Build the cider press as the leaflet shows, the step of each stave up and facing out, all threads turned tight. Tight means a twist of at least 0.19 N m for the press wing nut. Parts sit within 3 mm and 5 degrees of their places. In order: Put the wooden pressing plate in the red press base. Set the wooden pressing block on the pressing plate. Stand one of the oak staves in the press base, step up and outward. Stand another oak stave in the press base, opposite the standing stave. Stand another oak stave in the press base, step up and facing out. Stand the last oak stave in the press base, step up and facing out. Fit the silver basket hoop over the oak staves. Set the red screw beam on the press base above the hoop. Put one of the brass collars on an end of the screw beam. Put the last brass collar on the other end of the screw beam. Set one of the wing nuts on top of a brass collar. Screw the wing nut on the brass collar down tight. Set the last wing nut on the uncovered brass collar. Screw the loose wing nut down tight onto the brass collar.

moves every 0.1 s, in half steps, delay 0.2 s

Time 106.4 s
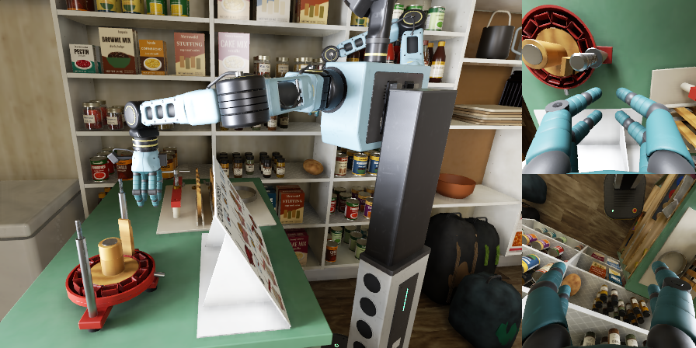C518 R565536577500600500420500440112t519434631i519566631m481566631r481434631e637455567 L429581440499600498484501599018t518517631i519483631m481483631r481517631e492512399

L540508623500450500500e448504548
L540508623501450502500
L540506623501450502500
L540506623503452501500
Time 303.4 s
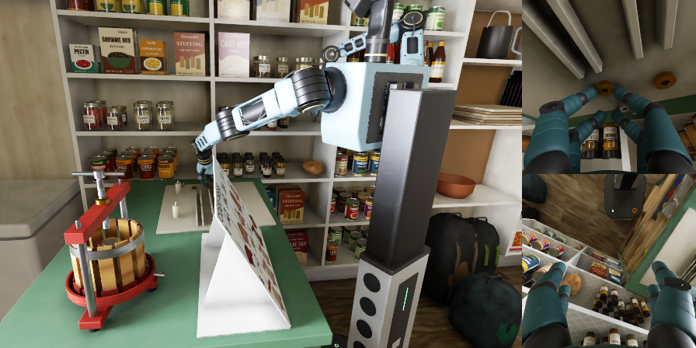C518 R565536577500600500420500440112t519434631i519566631m481566631r481434631e637456567 L446618575508588546402499518021t518513632i519476631m481489631r481511631e478538490

Lm500504500r500496500
Lt501493497i500509498m500507497r500493497
Lt500481491i500525490m500523486r500477486
Lt500472484i500539480m500534473r500466473
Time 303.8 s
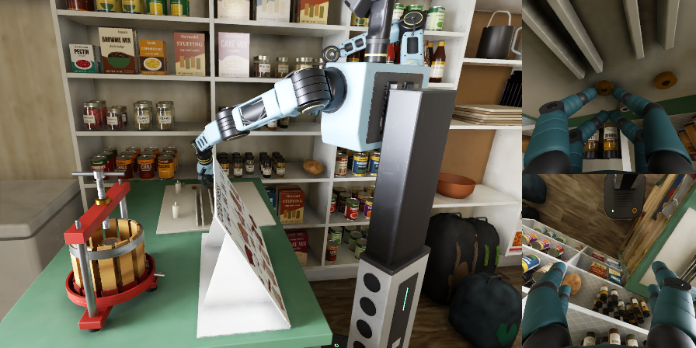C518 R566536577500600500420500440112t519434631i519566631m481566631r481434631e637456567 L446618575508588546402499518019t518512631i519476631m481493631r481507631e478538490

Lt500473483i500541476m500536470r500464470
Lt501481488i500532482m500532475r500468475
Lt501480487m500533474r500467474
Lt501479487i500533481m500533473r500466473
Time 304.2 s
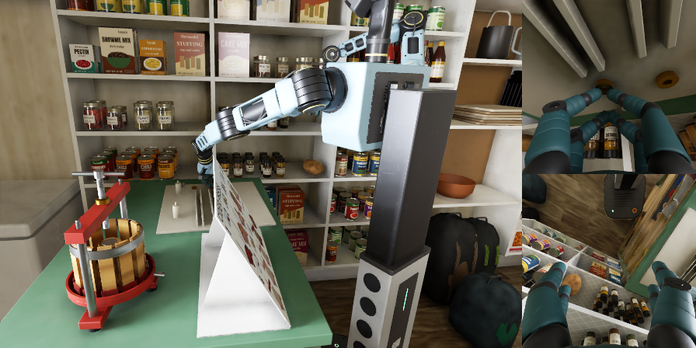C518 R566536577500600500420500440112t519434631i519566631m481566631r481434631e637456567 L447618575508588546402500518005t518504628i519483629m481495630r481505630e479538490

Li500534480m500534472r500466472
Lt501478486i500535479m500535471r500465471
hold
L502500496
L502484496
L501452494500496500500
L500410493500488500500t500480487i500533481m500533474r500467474
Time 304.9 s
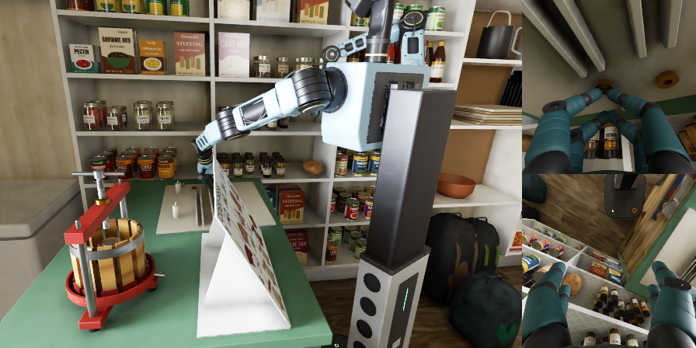C518 R566536577500600500420500440112t519434631i519566631m481566631r481434631e637456567 L447618575508588546402500518005t518504628i519483629m481495630r481505630e478538490

L499384474498480501500t500485492i500526488m500526482r500474482e437424429
L498378448498476501500t500487493i500524489m500524484r500476484
L495394414497474499500t500484491i500528486m500528480r500472480
L489418389496474498500t500482489i500531483m500531477r500469477
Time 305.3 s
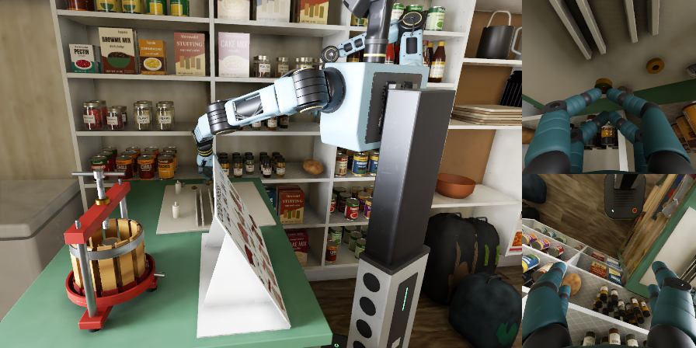C518 R565536577500600500420500440112t519434631i519566631m481566631r481434631e638456567 L446607574505589546401499513005t518504628i519482629m481495630r481505630e471531482

L485438375496474498500t500479487i500535479m500534473r500466473
L484448366496474498500t500478486i500536477m500535471r500465471
L484452363496474498500
L483452361496474498500
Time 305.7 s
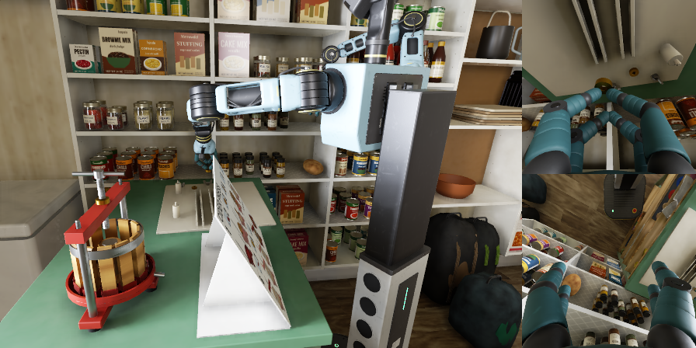C518 R565536577500600500420500440112t519434631i519566631m481566631r481434631e638457567 L444591558498589545400499498005t518504628i519482629m481495630r481505630e463520462

L483454361496474498500
L481454363496472498500
L483454364496472498500
L483456364496472498500
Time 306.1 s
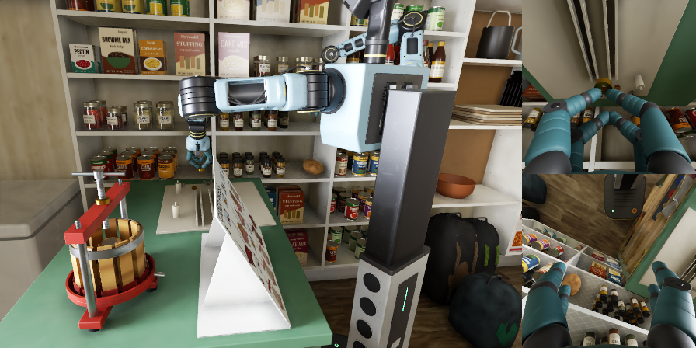C518 R565536577500600500420500440112t519434631i519566631m481566631r481434631e638457567 L440583536492590543402499482005t518504628i519482629m481495630r481505630e464515440

L483454364496474498500
L481454363497474499500
L481454363497474499500
L481454363496474498500e571494413
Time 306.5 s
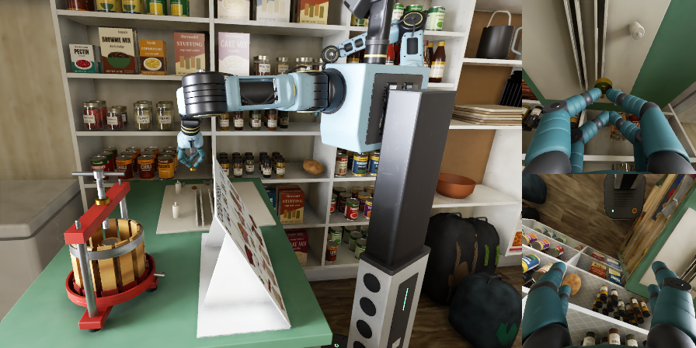C518 R565536577500600500420500440112t519434631i519566631m481566631r481434631e637457567 L437576513486590540406500467005t518504628i519482629m481495630r481505630e471512420

L483454364496472498500e574498423
L483454364496472498500e576500431
L483454364496472498500e578502440
L481454363496474498500e575502447
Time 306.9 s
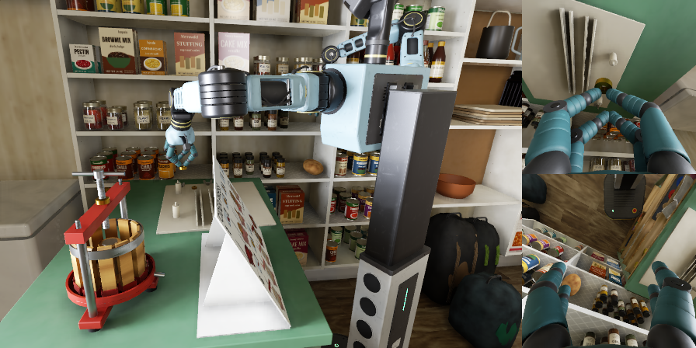C518 R565536577500600500420500440112t519434631i519566631m481566631r481434631e637457567 L433569490480591537412500453005t518504628i519482629m481495630r481505630e484510405

L481456363496474498500e571500454
L481456363496472498500e566500462
L481454363496472498500e561500468
L481452363496472498500e554502476
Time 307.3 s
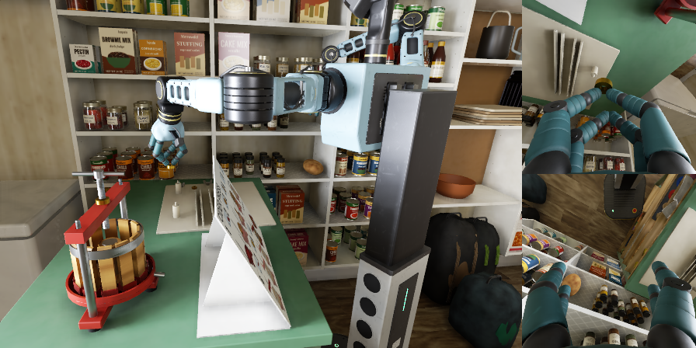C518 R565536577500600500420500440112t519434631i519566631m481566631r481434631e637456567 L430561468476592532420500440005t518504628i519482629m481495630r481505630e497511395

L483452364498472497500
L483452364498472497500
L481452363499474498500
L481452363497474499500e528496491
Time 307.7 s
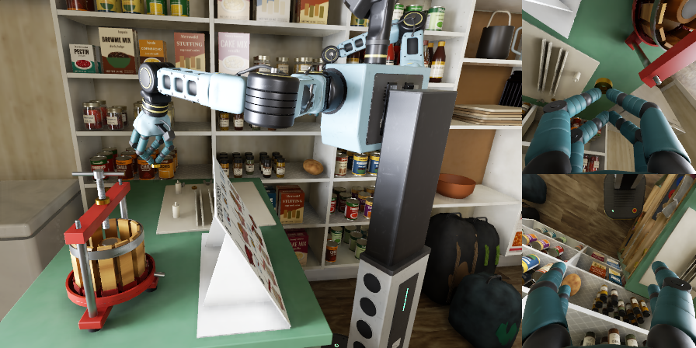C518 R565536577500600500420500440112t519434631i519566631m481566631r481434631e637457567 L426554445472592527431500428005t518504628i519482629m481495630r481505630e506511391

L483454361497472499500e517494496
L483454364496472498500e511492498
L483454364498472497500e498486501
L483452364498472497500e491482504
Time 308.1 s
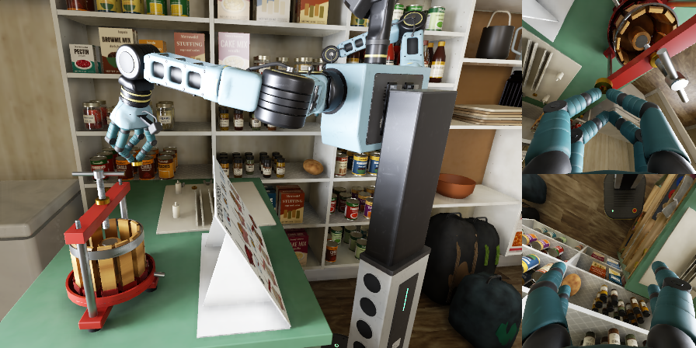C518 R565536577500600500420500440112t519434631i519566631m481566631r481434631e637457567 L422546423470593522442500418005t518504628i519482629m481495630r481505630e511510389

L481452363496472498500e483482507
L481454363496472498500
L483466371497474499500
L486490386499476498500
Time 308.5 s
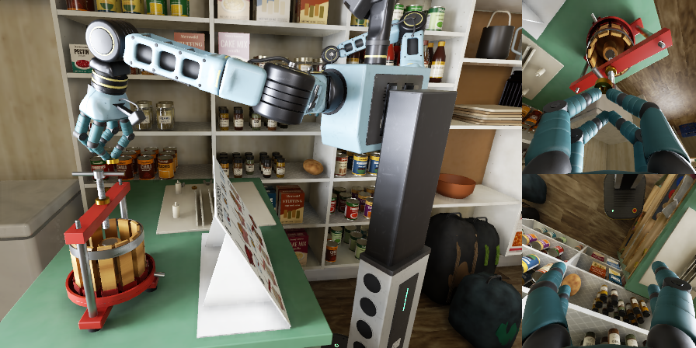C518 R565536577500600500420500440112t519434631i519566631m481566631r481434631e637457567 L419539400469594516456501410005t518504628i519482629m481495630r481505630e510508390

L490524410499478498500
L494562438497478499500
L497580463497480499500
L500576483497482499500
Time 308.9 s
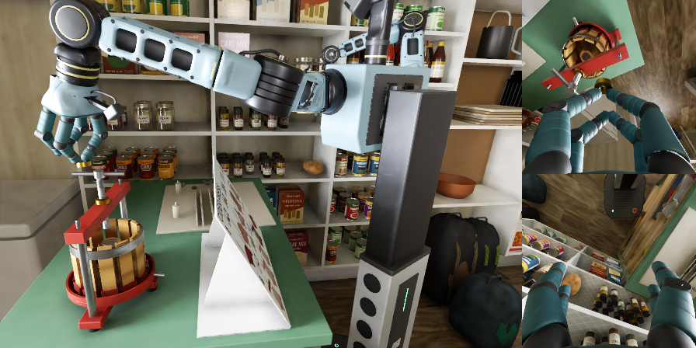C518 R565536576500600500420500440112t519434631i519566631m481566631r481434631e637457567 L416537380468594512469501405005t518504628i519482629m481495630r481505630e505505392

L503552493
L504528499
hold
Lt500483489i500530483m500530478r500470478
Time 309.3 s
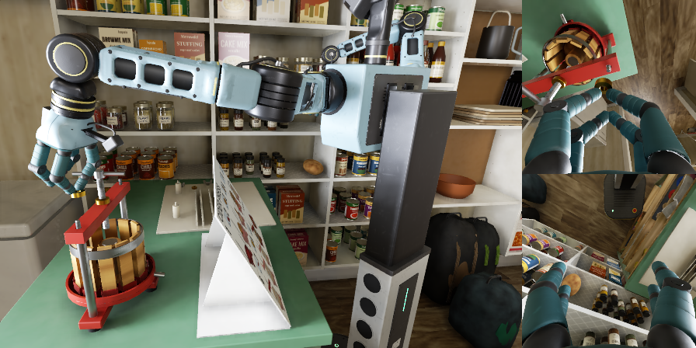C518 R565536576500600500420500440112t519434631i519566631m481566631r481434631e637457567 L415549376468594507479500402005t518504628i519482629m481495630r481505630e506508391

Lt500488494i500522490m500523486r500477486
Lt500492497i500515494m500516491r500483491
hold
Lr500483490
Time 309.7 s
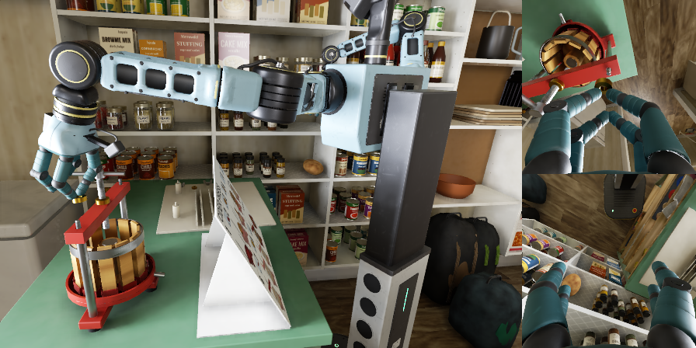C518 R565536577500600500420500440112t519434631i519566631m481566631r481434631e637457567 L415550376468594507479500402005t518504628i519482629m481495630r481505630e507508391

L502498499
hold
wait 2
L499510496503500508500
L497522492505502514500
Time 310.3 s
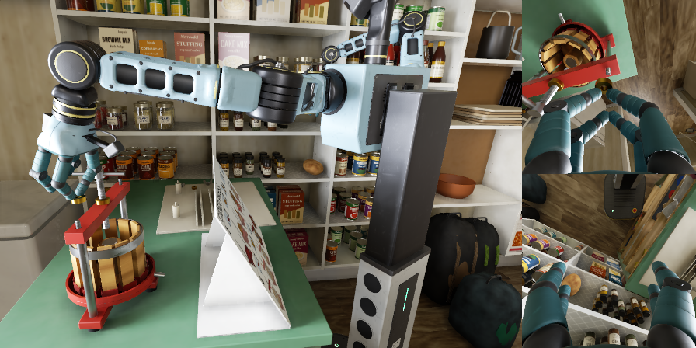C518 R565536577500600500420500440112t519434631i519566631m481566631r481434631e637457567 L415550375468594507479500402005t518504629i519483629m481495630r481505630e506508391

L496536491505502514500e515534497
L500544493
L501544497501500504500
L503538501t500489494i500520492m500521487r500479487
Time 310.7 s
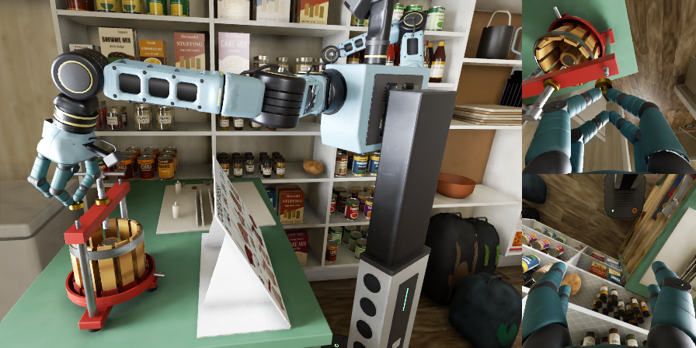C518 R565536577500600500420500440112t519434631i519566631m481566631r481434631e637457567 L414554374463592509479501402005t518504629i519483629m481495630r481505630e508511390

L503530501t500490494i500518492m500520488r500480488
L503524501t500492495i500515494m500517490r500483490
hold
hold
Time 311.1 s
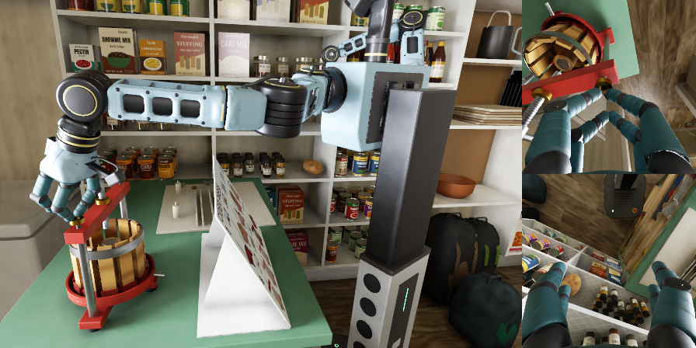C518 R565536577500600500420500440112t519434631i519566631m481566631r481434631e637456567 L414561374461592509479500402005t518504629i519482630m481495630r481505630e509514390

hold
L504500499
hold
hold
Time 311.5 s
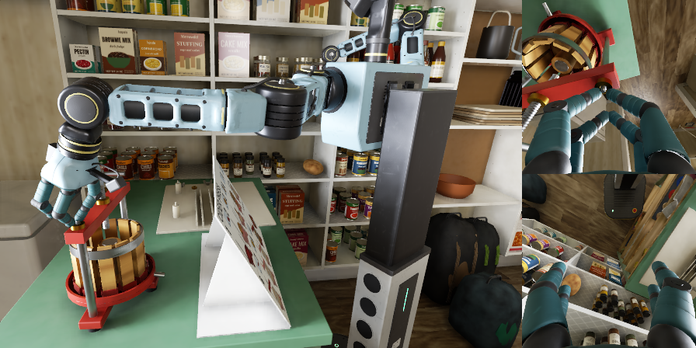C518 R565536577500600500420500440112t519434631i519566631m481566631r481434631e637456567 L414563374461592509479500402005t518504628i519482630m481495630r481505630e509515390

Lt500494497i500514495m500514492r500486492
Lt500504500i500507498m500503497r500497497
Lt500514503i500499501m500489501r500511501
Lt500517503i500496502m500484502r500516502
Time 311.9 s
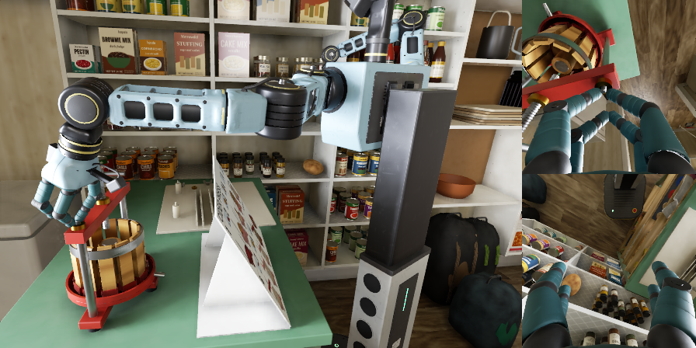C518 R565536577500600500420500440112t519434631i519566631m481566631r481434631e637456567 L414563374461592509479500402005t518504628i519482630m481495630r481505630e509515390

Li500494502m500486502r500514502
Li500494502
Li500494501
L501500502
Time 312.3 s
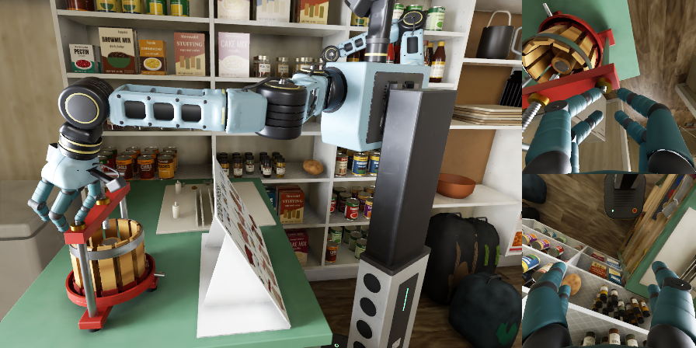C518 R565536577500600500420500440112t519434631i519566631m481566631r481434631e637456567 L414563374461592509479501402022t518519631i519482630m481482631r481518631e509515390

L501492502i500495501
L501476502
L501446502
L503410501i500501500
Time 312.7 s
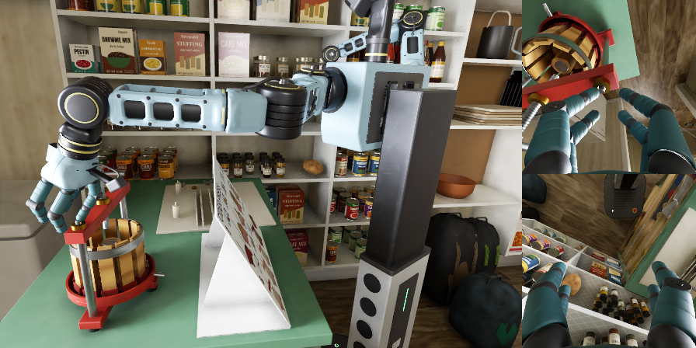C518 R565536576500600500420500440112t519434631i519566631m481566631r481434631e637456567 L414562374461592509479501402027t518521631i519478631m481479631r481521632e509515390

Re500502500 L502382503i500502500e488462503
L503368508e486458507
L497380521i500502500e482462510
L491408540e482468510
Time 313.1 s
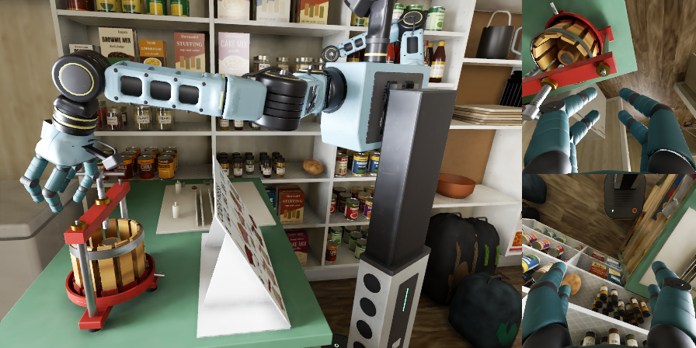C518 R565536576500600500420500440112t519434631i519566631m481566631r481434631e637456567 L414550374461592509479500402029t518521631i519476632m481479631r481521632e508510390

L485448566e490484507
L478490595e491496504
L476520613e492508503
L478538624
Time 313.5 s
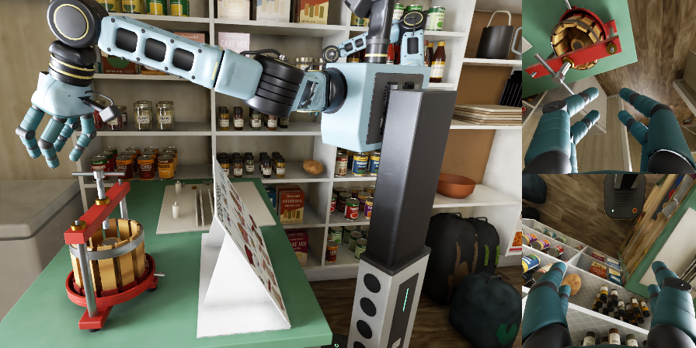C518 R565536576500600500420500440112t519434631i519566631m481566631r481434631e637456567 L412534379461592509479500402027t518521631i519478632m481479631r481521632e505505391

L484546629
L491550632
L501552633
L510552631e485508506
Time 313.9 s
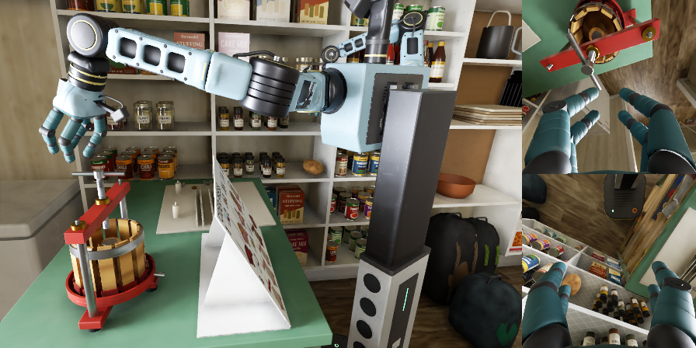C518 R565536577500600500420500440112t519434631i519566631m481566631r481434631e637457567 L408539399461592508479500402027t518521631i519478632m481479631r481521632e504506392

L519552630
L526552630
L530552630
L533552630
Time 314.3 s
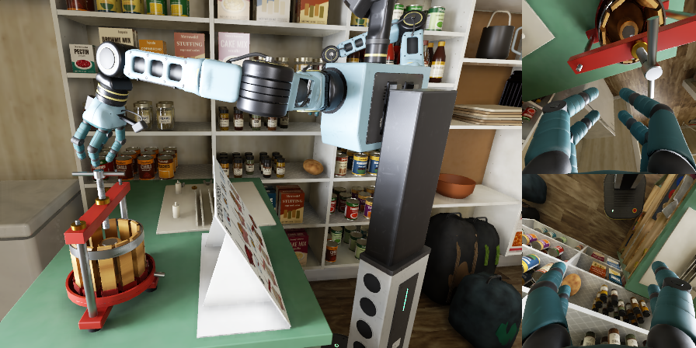C518 R565536577500600500420500440112t519434631i519566631m481566631r481434631e637456567 L408548421461592508479500402027t518521631i519478632m481479631r481521632e502506393

L533552630e461502521
L533552627e455506526
L533552627e446508534
L533550627e440510541
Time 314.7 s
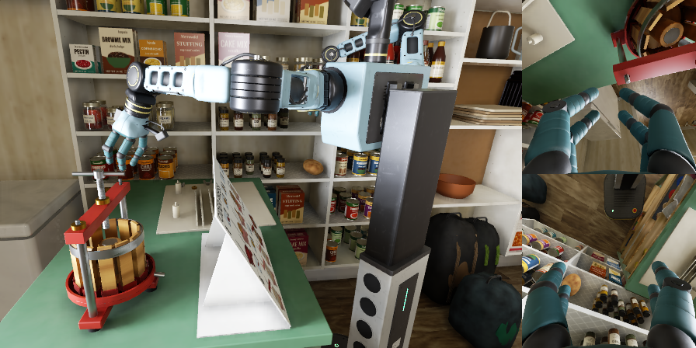C518 R565536577500600500420500440112t519434631i519566631m481566631r481434631e637456567 L412557443461592508479500402027t518521631i519478632m481479631r481521632e497506395

L533552627
L533552627
L531564620
L528582605
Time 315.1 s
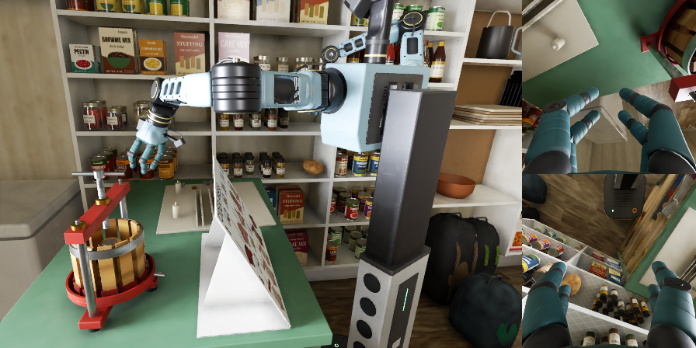C518 R565536577500600500420500440112t519434631i519566631m481566631r481434631e637456567 L417566465461592508479500402027t518521631i519478632m481479631r481521632e488507401

L522600579
L517616549
L511610524
L507590507
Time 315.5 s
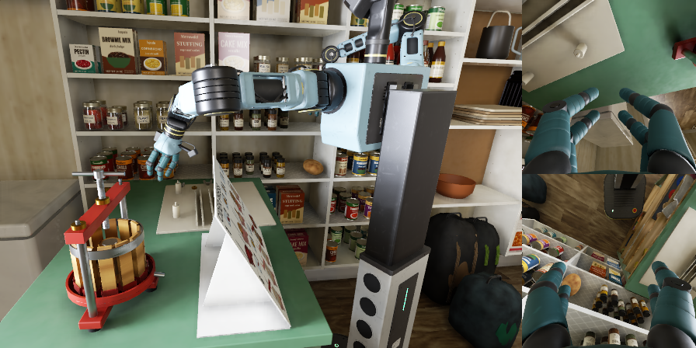C518 R565536577500600500420500440112t519434631i519566631m481566631r481434631e637456567 L421579483461592509479500402027t518521631i519478632m481479631r481521632e477510412

L504558499
L502530496
hold
hold
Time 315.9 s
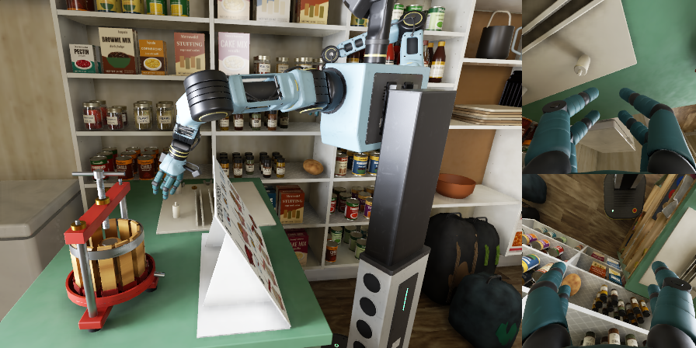C518 R565536577500600500420500440112t519434631i519566631m481566631r481434631e637456567 L422595486461592509479500402027t518521631i519478632m481479631r481521632e473513418

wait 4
L502498499
hold
hold
hold
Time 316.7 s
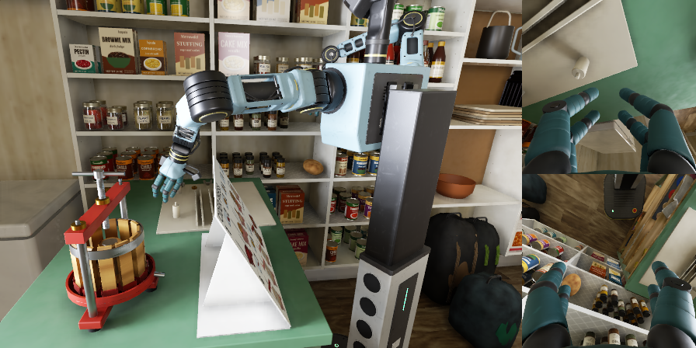C518 R565536577500600500420500440112t519434631i519566631m481566631r481434631e637456567 L422597486461592509478501402027t518521631i519478632m481479631r481521632e473513418

B503499496
B512495484
B524491468
B535486454
L500500514 B543482444
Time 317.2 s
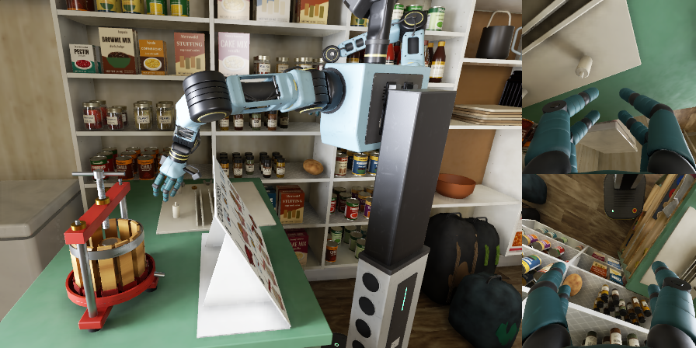C518 R567536578500600500419500441112t519434631i519566631m481566631r481434631e638456568 L422597490461592510477501403027t518521631i519478632m481479631r481521632e471513423

B546481439
B545482441
B539484448
B530487460
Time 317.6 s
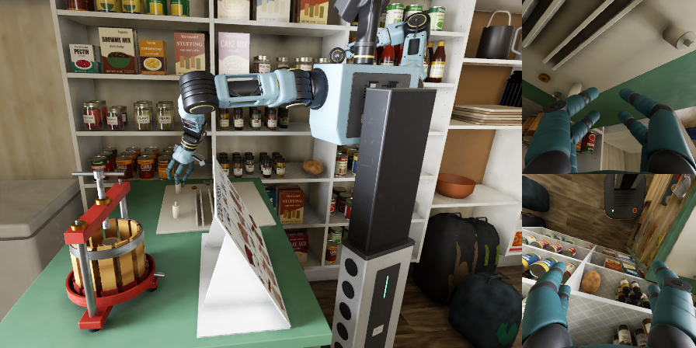C518 R579537600500600500411500455112t519434631i519566631m481566631r481434631e649457577 L422597536463592516461500408027t518521631i519478632m481479631r481521632e460513460

B518492475
hold
hold
hold
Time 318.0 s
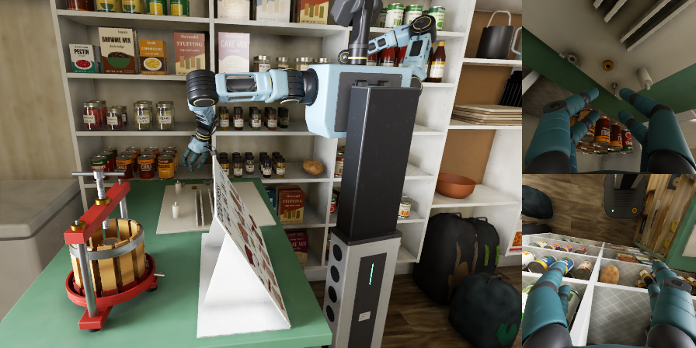C518 R592537615500600500406500467112t519434631i519566631m481566631r481434631e658456583 L428597571465592520450500413027t518521631i519478632m481479631r481521632e456513490

hold
hold
hold
hold
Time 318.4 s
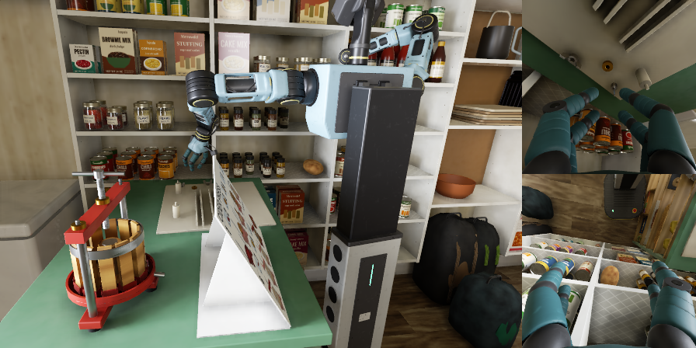C518 R591536612500600500406500467112t519434631i519566631m481566631r481434631e657456583 L427596569466592521450501413027t518521631i519478632m481479631r481521632e456513490

hold
hold
hold
hold
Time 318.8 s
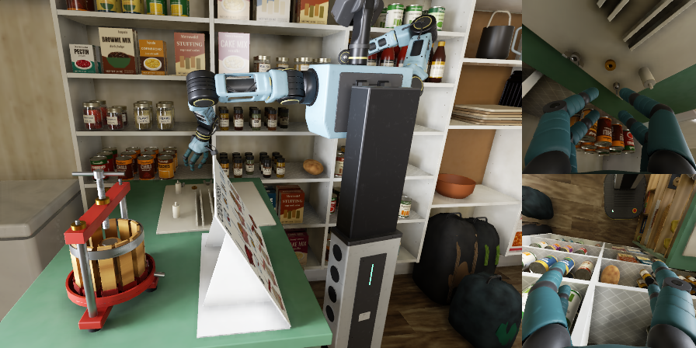C518 R591537614500600500406500467112t519434631i519566631m481566631r481434631e657456583 L428597571466592520450500413027t518521631i519478632m481479631r481521632e455513490

hold
hold
L504502499499514498500t500502500i500498500m500498500r500502500
L504508499497528495500
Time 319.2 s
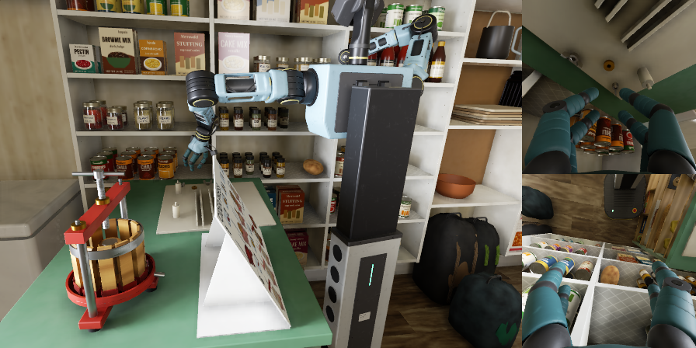C518 R591536614500600500406500467112t519434631i519566631m481566631r481434631e657456583 L427597570466592520450501413027t518521631i519478632m481479631r481521632e455513491

L504514499493548490500
L504518502490562490500
L503522505488570489500
L505522507486572490500
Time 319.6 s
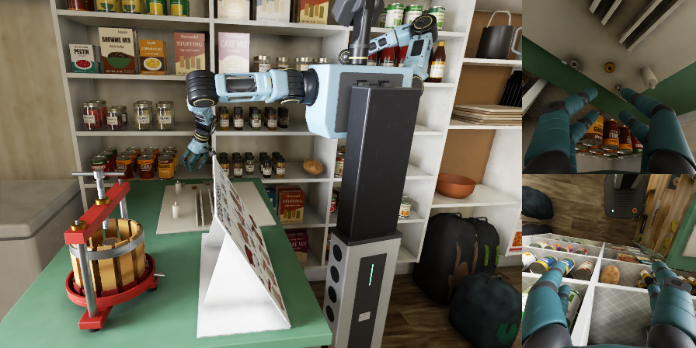C518 R591536614500600500406500467112t519434631i519566631m481566631r481434631e657456583 L428598571471593523439500421030t518523631i519477632m481477631r481523632e456513490

L505524507486574490500
L506522505486574493500
L505522504485576496500
L506522505483576497500
